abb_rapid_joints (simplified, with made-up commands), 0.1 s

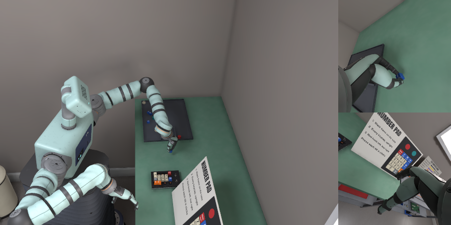R joints 78 104 -43 136 -120 89 -146, 420 -282 224, 0 0 -100, 100 0 0, 81, tips 13 -10 103, 18 89 104, 3 90 105. L joints 100 65 -94 108 -135 102 -86, 513 231 48, -12 -20 -97, -49 -84 23, 6, tips 13 -24 104, 13 -48 106, 5 -37 54. Torso joints 201. Camera 722 -985 1331, -14 76 -63, 98 21 3
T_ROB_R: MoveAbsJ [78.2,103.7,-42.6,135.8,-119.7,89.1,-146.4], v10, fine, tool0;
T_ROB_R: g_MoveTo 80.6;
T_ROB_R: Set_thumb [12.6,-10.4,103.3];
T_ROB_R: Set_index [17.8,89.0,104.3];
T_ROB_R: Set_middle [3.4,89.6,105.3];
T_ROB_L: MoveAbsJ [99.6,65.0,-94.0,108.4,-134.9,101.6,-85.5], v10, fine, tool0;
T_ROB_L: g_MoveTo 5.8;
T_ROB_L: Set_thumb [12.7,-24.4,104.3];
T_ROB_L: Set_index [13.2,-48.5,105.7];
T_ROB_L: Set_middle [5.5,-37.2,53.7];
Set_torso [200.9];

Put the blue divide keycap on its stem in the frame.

T_ROB_R: MoveAbsJ [78.2,103.7,-42.6,135.8,-119.6,88.9,-146.4], v10, fine, tool0;
T_ROB_R: Set_thumb [12.6,-10.3,103.3];
T_ROB_L: MoveAbsJ [100.9,58.2,-92.0,103.9,-131.4,96.8,-95.5], v400, fine, tool0;
T_ROB_L: g_MoveTo 0.0;
T_ROB_L: Set_thumb [12.9,-32.7,102.4];
T_ROB_L: Set_index [14.3,-40.6,103.2];
T_ROB_L: Set_middle [5.4,-37.1,53.6];
